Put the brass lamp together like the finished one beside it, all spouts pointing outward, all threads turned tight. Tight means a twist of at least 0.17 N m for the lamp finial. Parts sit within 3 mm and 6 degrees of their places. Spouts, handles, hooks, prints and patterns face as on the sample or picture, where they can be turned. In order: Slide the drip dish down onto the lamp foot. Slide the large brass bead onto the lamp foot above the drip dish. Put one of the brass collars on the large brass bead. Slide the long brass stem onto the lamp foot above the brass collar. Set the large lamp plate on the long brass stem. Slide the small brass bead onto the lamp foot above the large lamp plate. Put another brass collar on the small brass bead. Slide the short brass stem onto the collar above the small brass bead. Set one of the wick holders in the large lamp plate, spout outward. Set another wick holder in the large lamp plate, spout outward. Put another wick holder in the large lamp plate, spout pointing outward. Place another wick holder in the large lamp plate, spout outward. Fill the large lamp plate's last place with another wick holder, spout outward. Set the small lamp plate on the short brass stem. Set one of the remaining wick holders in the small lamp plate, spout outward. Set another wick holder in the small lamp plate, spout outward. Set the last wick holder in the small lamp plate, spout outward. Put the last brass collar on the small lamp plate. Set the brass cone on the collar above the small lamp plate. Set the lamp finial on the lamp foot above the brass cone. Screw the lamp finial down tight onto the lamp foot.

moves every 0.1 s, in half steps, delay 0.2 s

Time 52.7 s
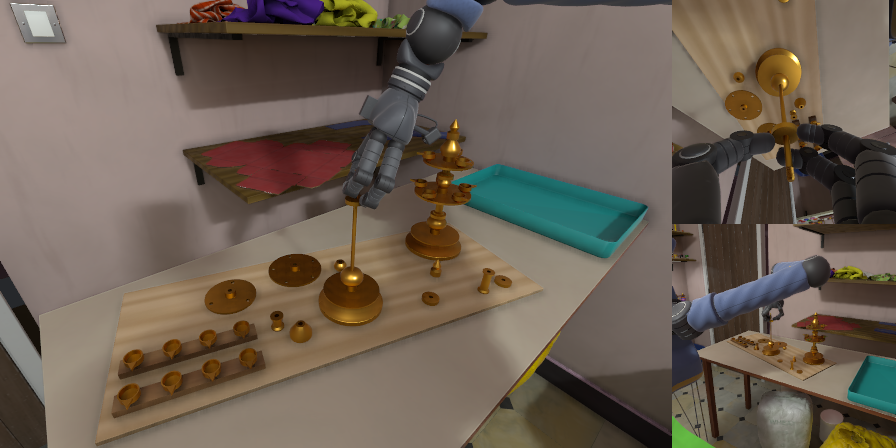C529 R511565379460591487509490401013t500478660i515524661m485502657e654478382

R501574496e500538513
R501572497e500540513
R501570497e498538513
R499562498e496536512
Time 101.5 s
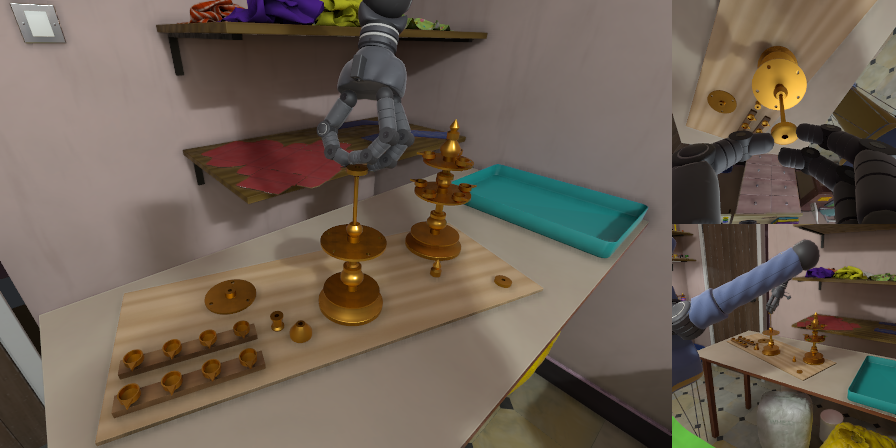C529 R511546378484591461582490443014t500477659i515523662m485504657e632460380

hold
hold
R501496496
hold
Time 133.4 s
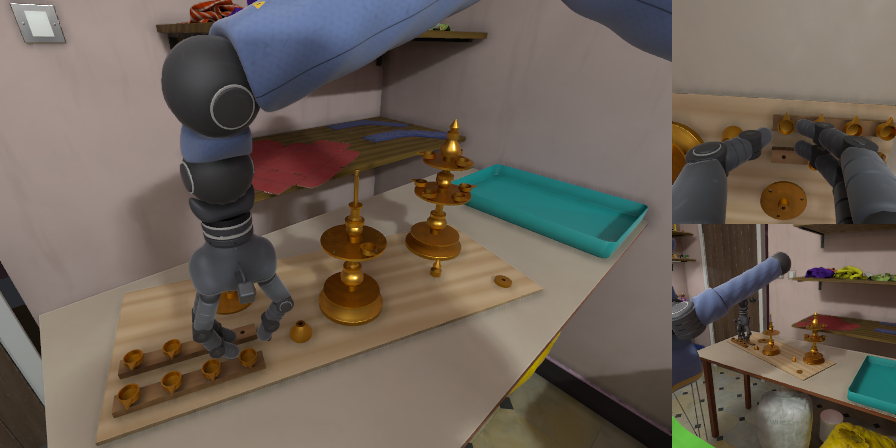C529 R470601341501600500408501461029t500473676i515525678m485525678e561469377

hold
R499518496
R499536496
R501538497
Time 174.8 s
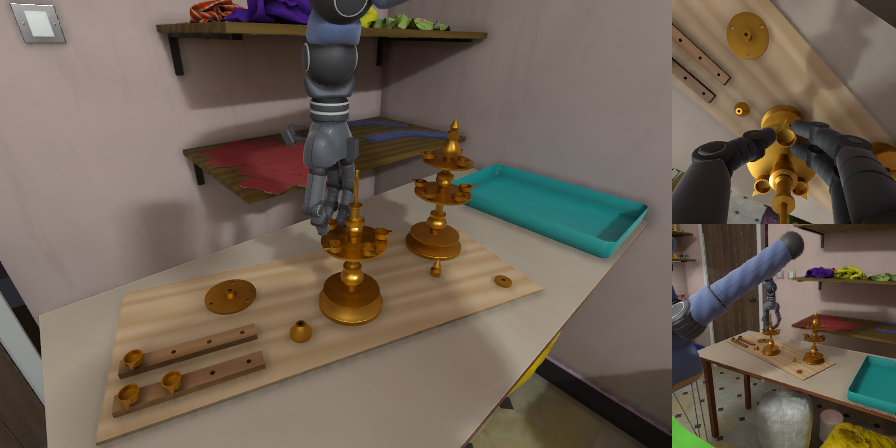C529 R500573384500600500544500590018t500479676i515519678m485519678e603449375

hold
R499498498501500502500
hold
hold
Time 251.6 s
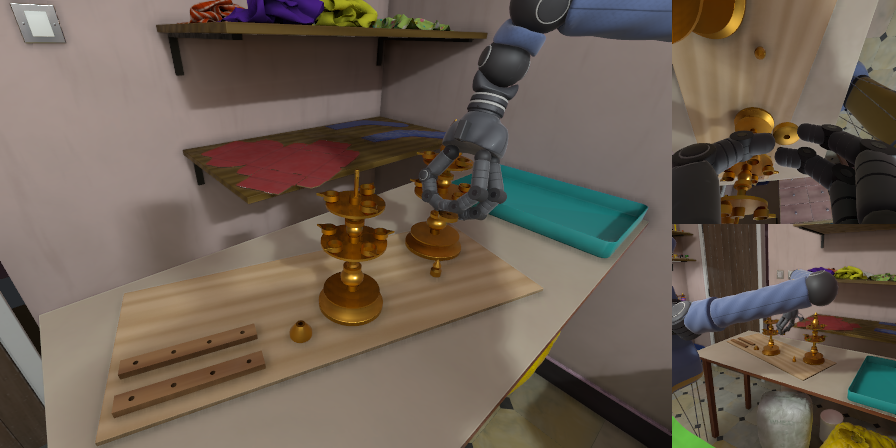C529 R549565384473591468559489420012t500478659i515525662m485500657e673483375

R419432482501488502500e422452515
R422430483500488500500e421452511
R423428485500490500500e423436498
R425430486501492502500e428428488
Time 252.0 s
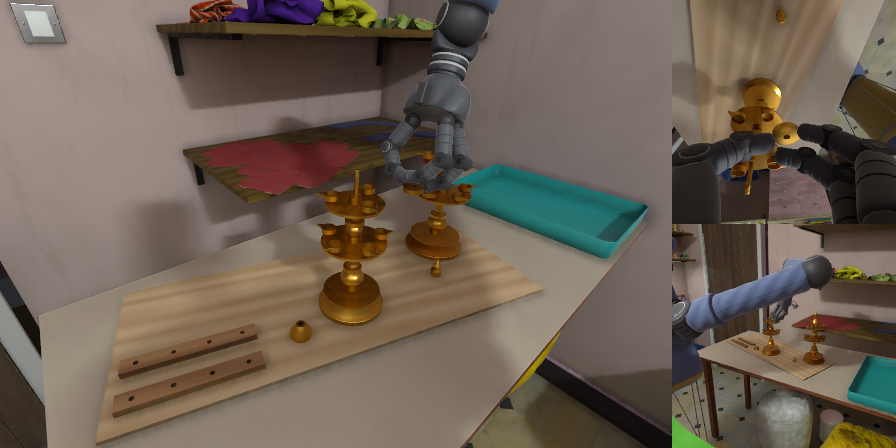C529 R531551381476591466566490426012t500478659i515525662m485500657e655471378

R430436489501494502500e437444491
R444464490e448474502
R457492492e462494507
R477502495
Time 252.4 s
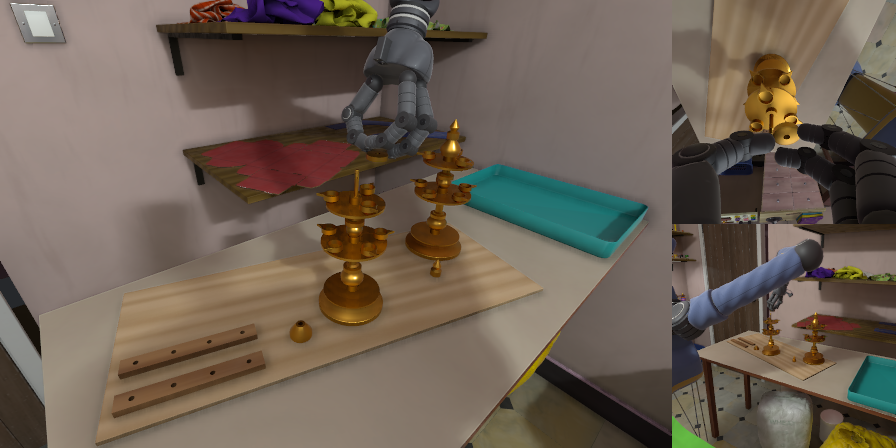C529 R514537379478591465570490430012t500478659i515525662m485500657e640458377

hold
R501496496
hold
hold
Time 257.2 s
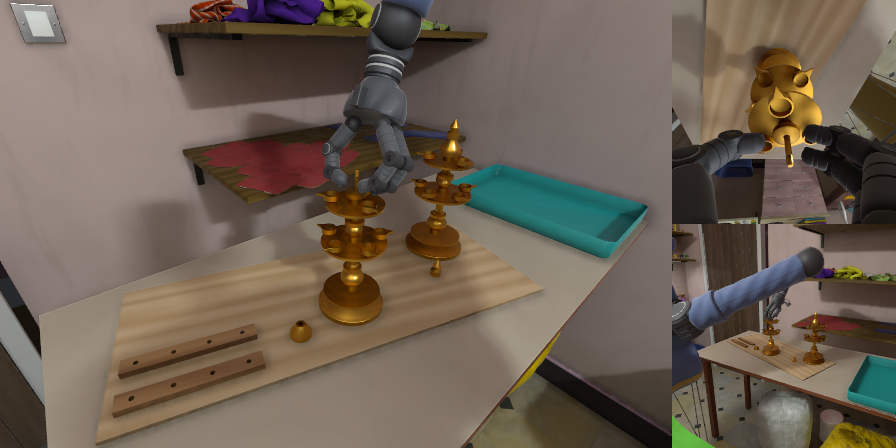C529 R511555379478591464570490430043t500467659i515532660m485532660e639467381

R480476473504482499500
R458492453505458496500
R442510440507436495500e374446487
R439522437509426497500e360440478
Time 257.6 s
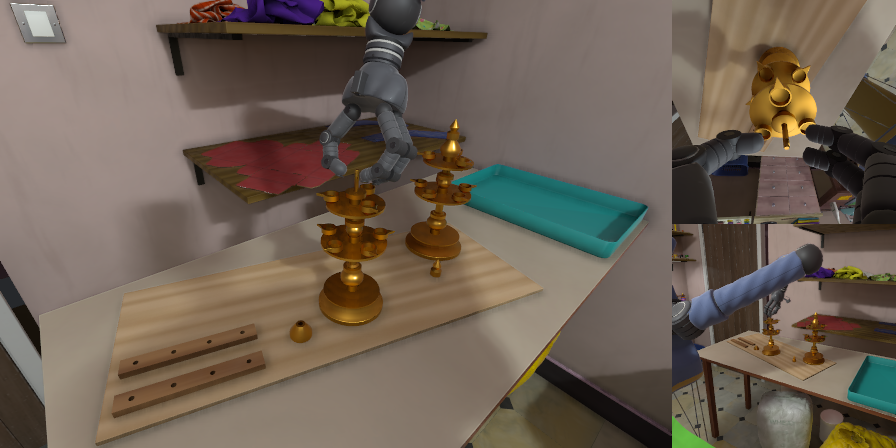C529 R507550374484592463581491442047t500465659i515534660m485534660e629461380

R447524440511424500500e366444469
R453526447511424502500
R458530453511424502500
R460534459510424503500
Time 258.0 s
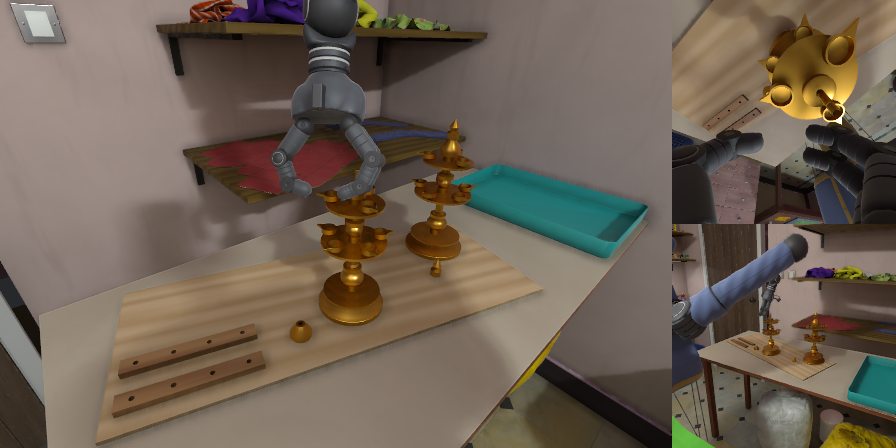C529 R497555364503594466599492488047t500465659i515534660m485534660e600448374

R461540463508426506500
R467546472509426507500e418478459
R472550480508424510500e427482462
R478554487506424511500
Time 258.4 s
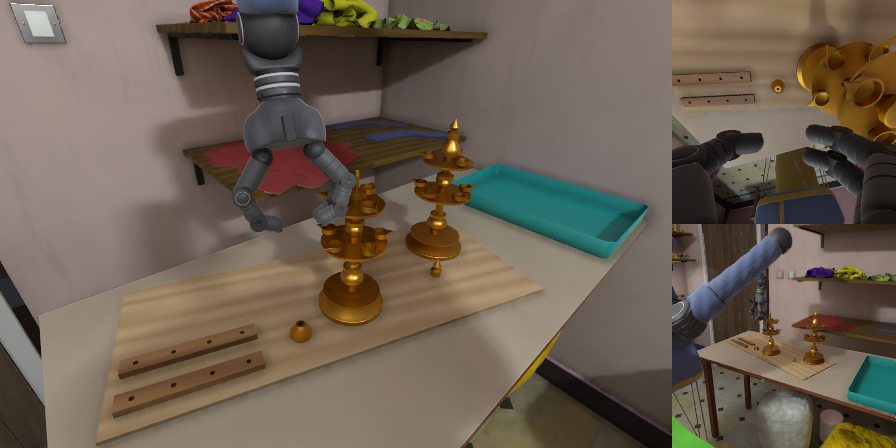C529 R488564356517596478590494543047t500465659i515534660m485534660e578441365

R484560491506424511500
R489564493504424511500
R494566494502426512500e481532517
R503570497500426513500e497542533
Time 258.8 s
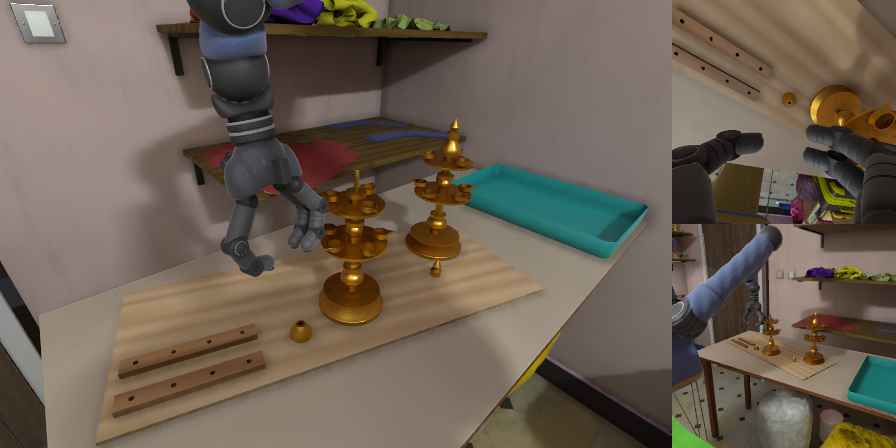C529 R484577354518598493551496586047t500465659i515534660m485534660e566440360

R514574504500426511500e504534528
R522576507499432509500e507530525
R525574506499442509500e509532526
R519566506498466507500e505534526
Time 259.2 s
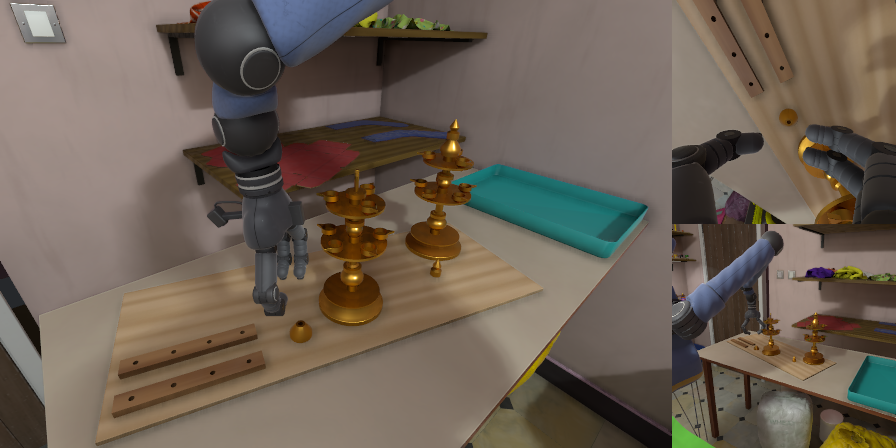C529 R486596356511599502491499600047t500465659i515534660m485534660e566447365

R511552502e495534521
R504528501e495526515
R502506499
hold
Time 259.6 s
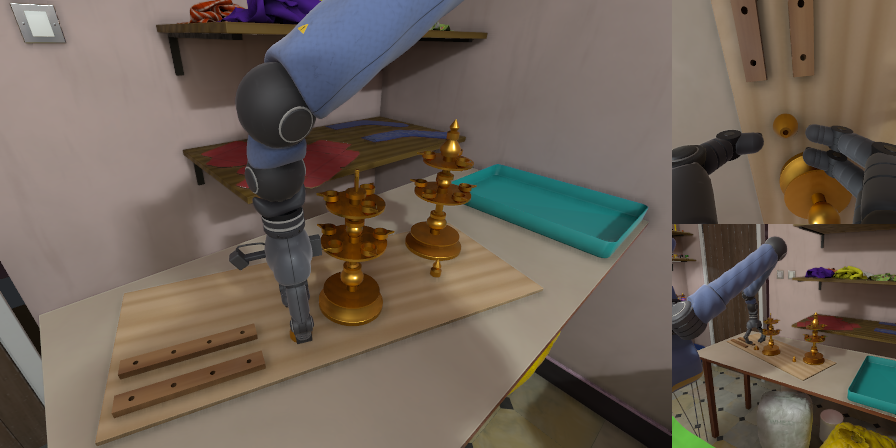C529 R488608357508600502476500597047t500465659i515534660m485534660e566452369

hold
R499518498
R499540498
R499540498
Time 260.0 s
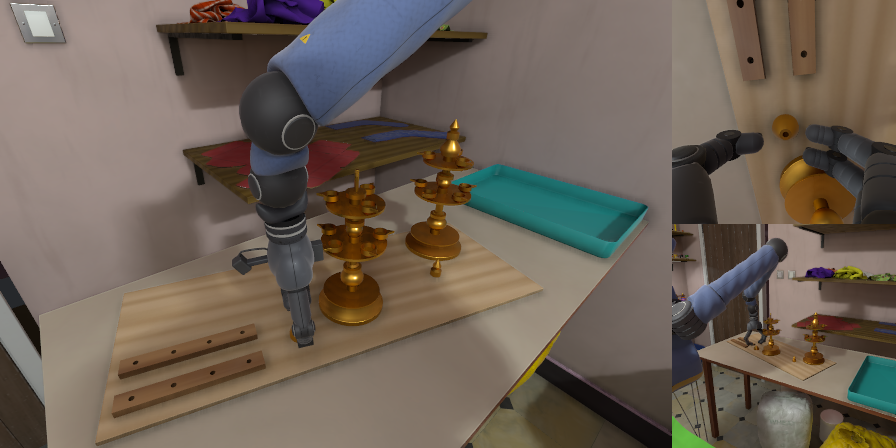C529 R489609357508600503476499597047t500465659i515534660m485534660e566454370

R499526498
R501512496
hold
hold
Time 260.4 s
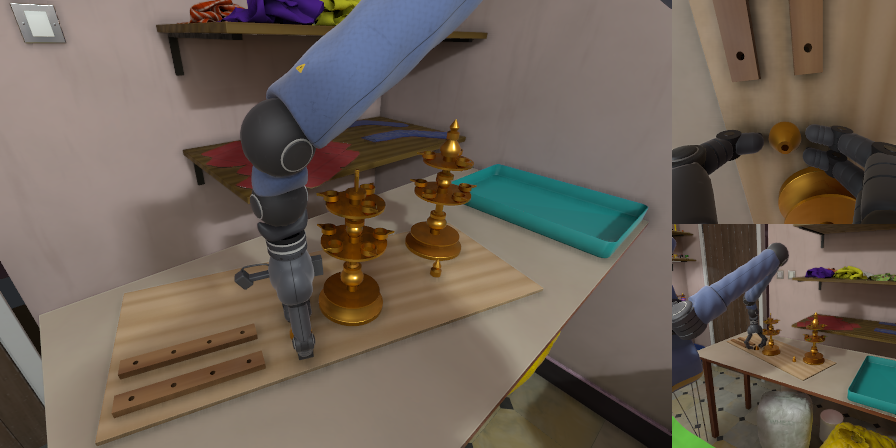C529 R489616357508600502476500597047t500465659i515534660m485534660e563459372

hold
Rt500503500i500496500m500496500
Rt500504500i500495500m500495500
Ri500495500m500495500
Rt500506500i500495500m500495500
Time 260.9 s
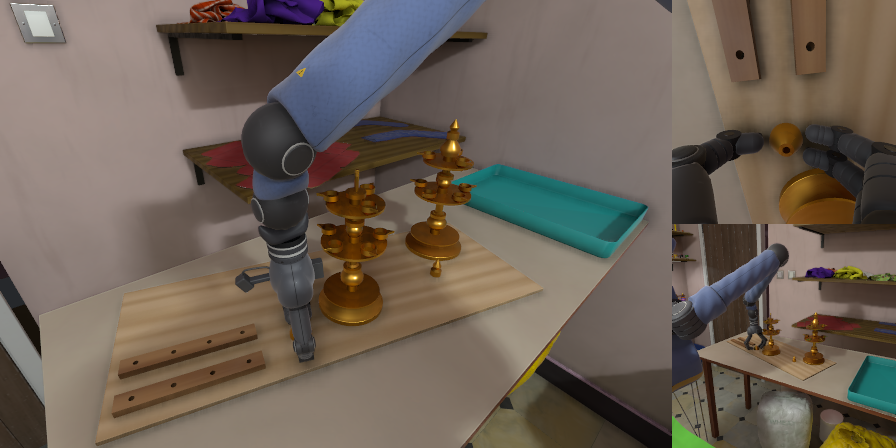C529 R489616357508600503476499597044t500466659i515532660m485532660e563458372

Ri500495500m500495500
Ri500495500m500495500
Rt500503500i500495500m500495500
Ri500495500m500501500
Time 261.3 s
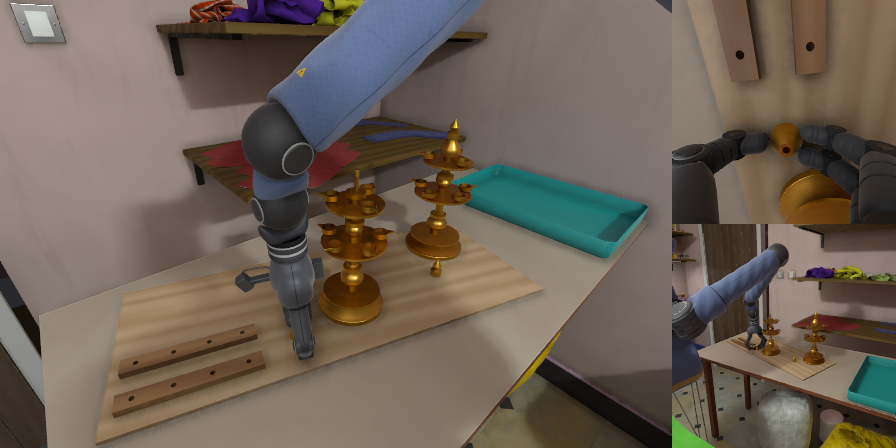C529 R489616357508600503476499597032t500472659i515526660m485526660e563458372

Rt500501499i500498499m500498499
Rt500506496i500494497m500494497
Rt500509495i500492495m500491496
Ri500492496
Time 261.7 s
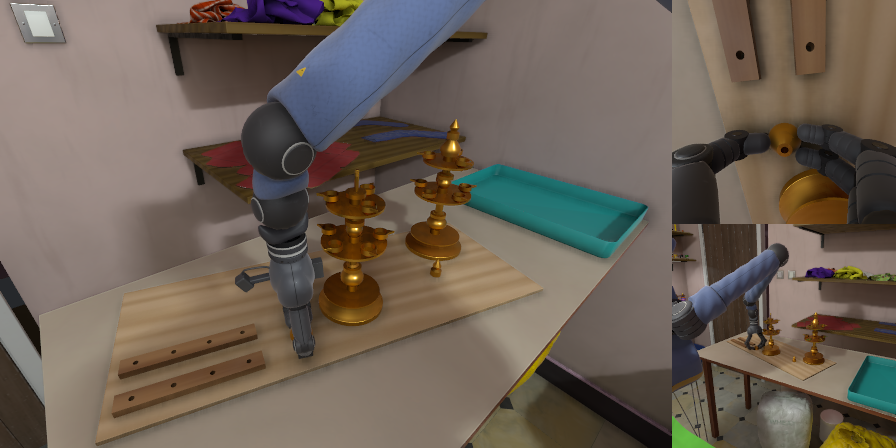C529 R489616357508600503476499597029t500473658i515524660m485525660e563458372

R499496498t500511495i500491496m500490496
R499486498i500490496
R499476498
R501470497t500512494m500489496
R501470497
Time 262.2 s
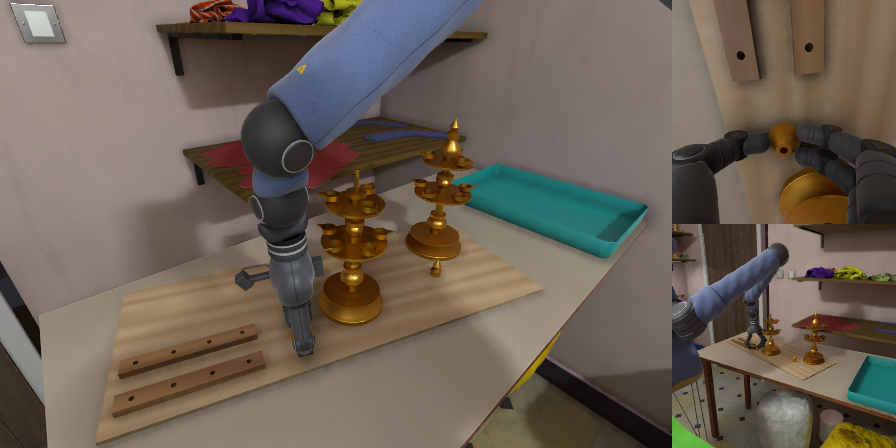C529 R489614357508600503476499597029t500472659i515524660m485524660e564457371

R499480498t500514493i500489495m500488495
Rt500515492i500487494m500487494
hold
hold
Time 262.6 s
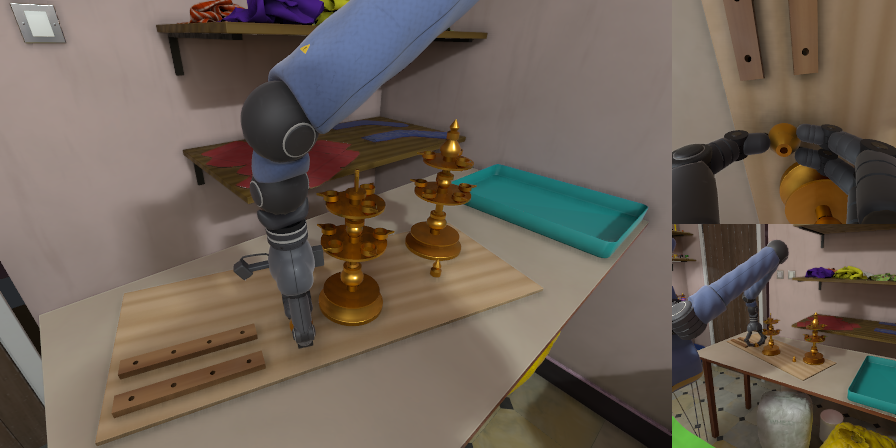C529 R489610357508600502476499597029t500473659i515524660m485524660e566455371

R496470495502508499500
R492440494500518500500
R484414491500542500500e522468486
R480404490500566500500e523470488
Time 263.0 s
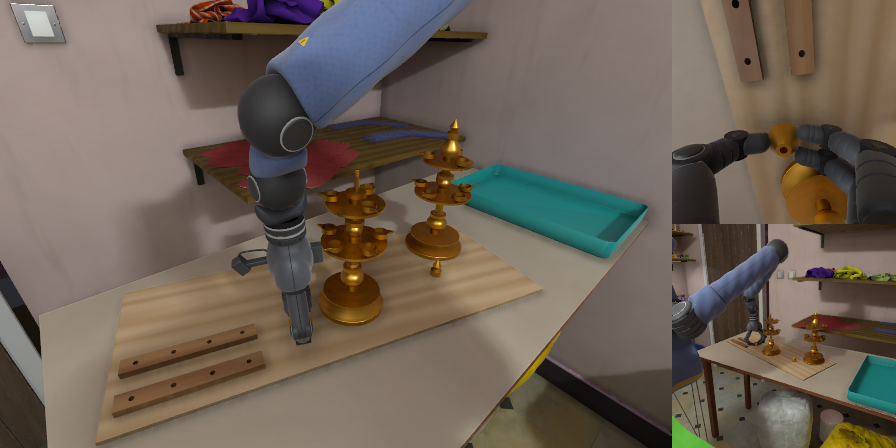C529 R488604357508600502483499599029t500472659i515523660m485524660e568452369

R480404490500576500500e528478494
R485410495500580500500e532486501
R494416502498582501500e540490505
R502420506498580501500e547490507
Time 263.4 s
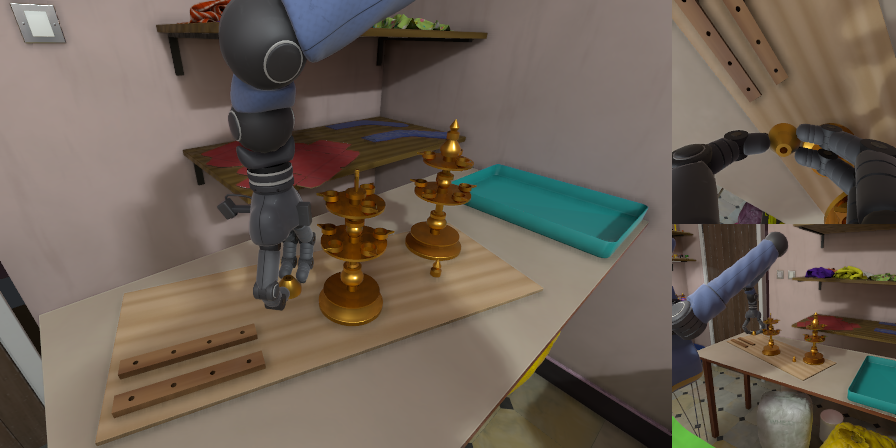C529 R484584355507600498537499593029t500472659i515523660m485524660e575446367

R512422511500580500500e552494509
R520426514500582500500e557496511
R528432520500582500500e563498511
R534434524500580500500e565500511
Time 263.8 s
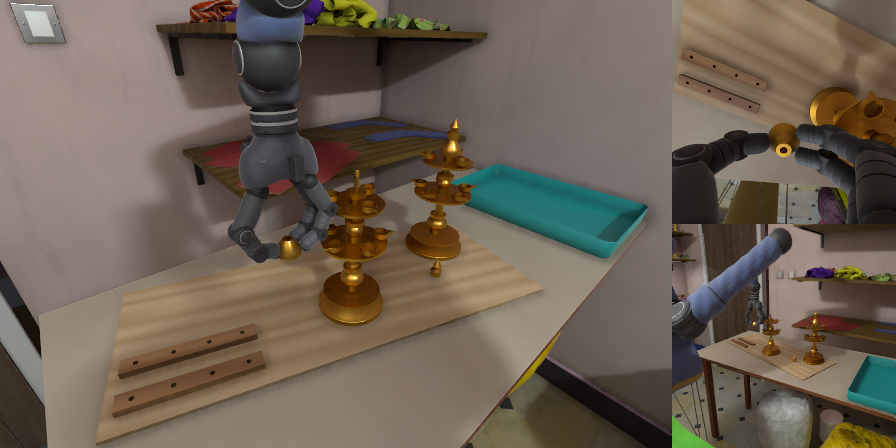C529 R487567358504600494584500554029t500472659i515523660m485524660e587443369

R540438528500580500500e569502509
R544440533502580499500e571502509
R550442539502580499500e572504506
R553438543500578500500e573500502
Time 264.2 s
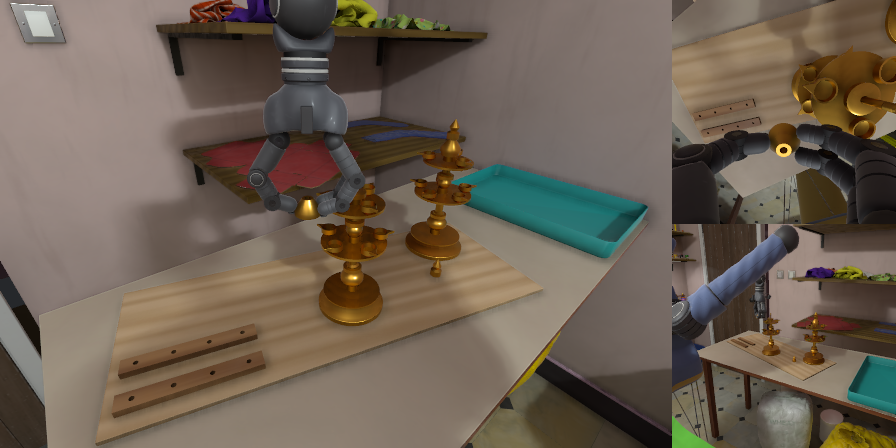C529 R495554364499600493600501495029t500472659i515523660m485524660e604443370

R554438544499572498500e569492492
R551442543501560497500e557472475
R541470537501534497500e539476480
R528498526e526496495
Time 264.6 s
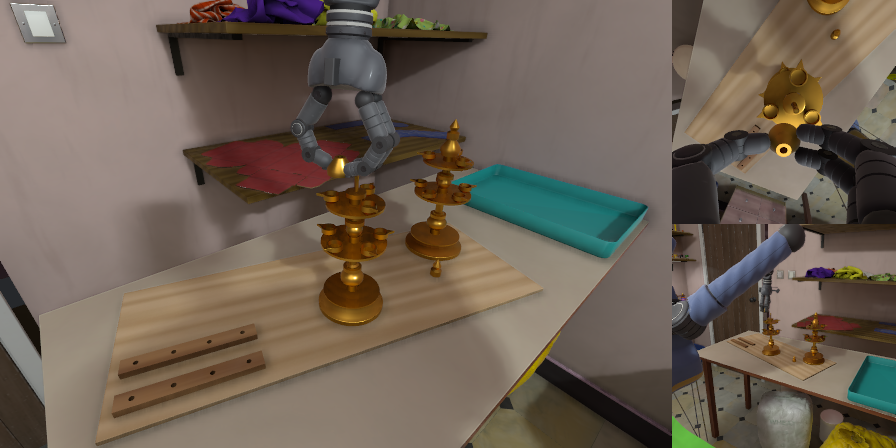C529 R508542375496600494583500444029t500472659i515523660m485524660e620440368

R515508514
hold
hold
hold
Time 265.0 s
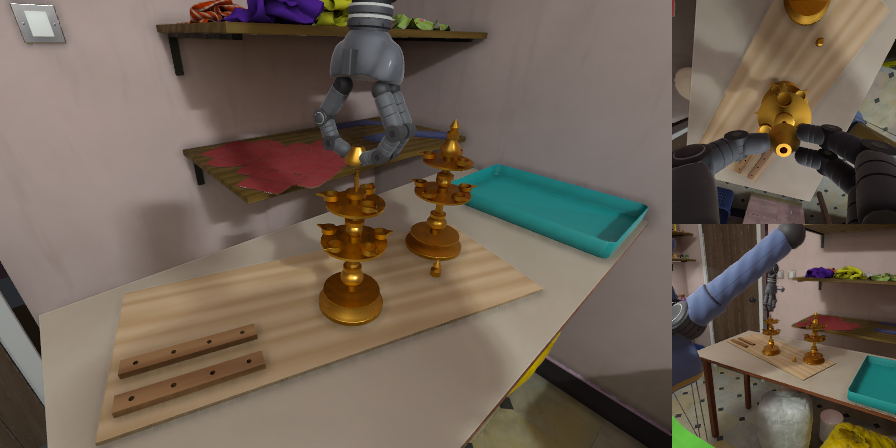C529 R512542379496600494581500441029t500472659i515523660m485524660e623439367

hold
R502506499
R503516501
R499516498
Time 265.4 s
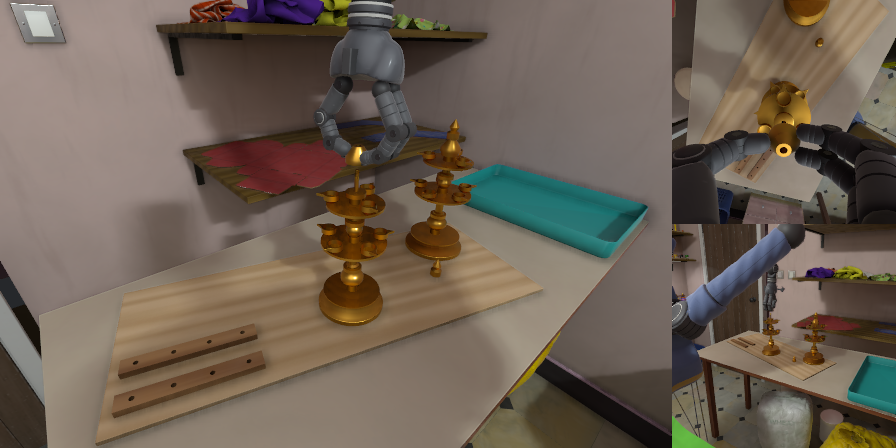C529 R512543379496600495581500441029t500472659i515523660m485524660e623439367

R496510495
R497506492
R498504494
R499502498
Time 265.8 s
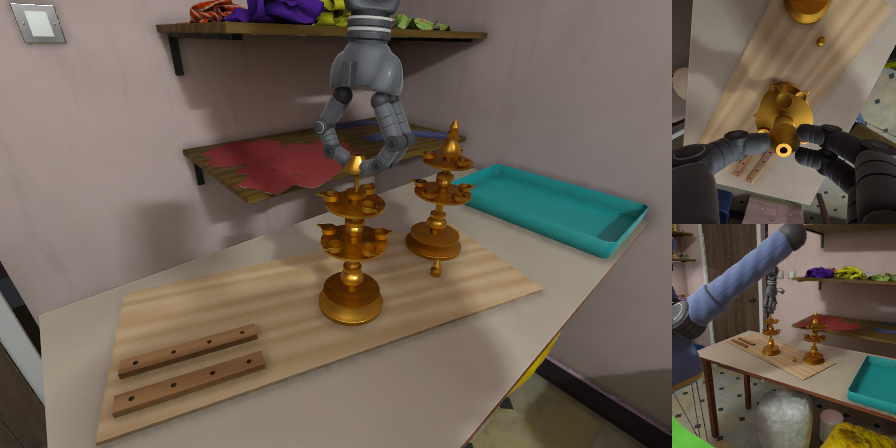C529 R512546378497600495581500441029t500472659i515523660m485524660e622441369

R499502498
hold
hold
hold
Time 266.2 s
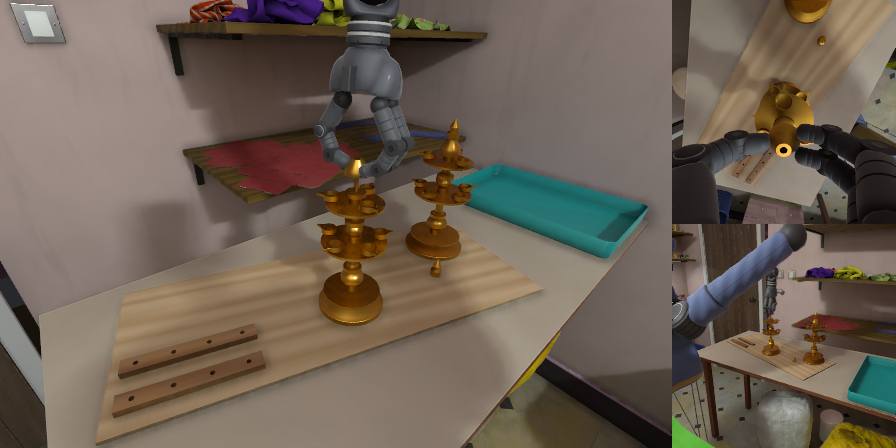C529 R512547379496600495581500441029t500472659i515523660m485524660e622442369

R501514496
R501532496
R499534498
R499524498e501512508
R501512496
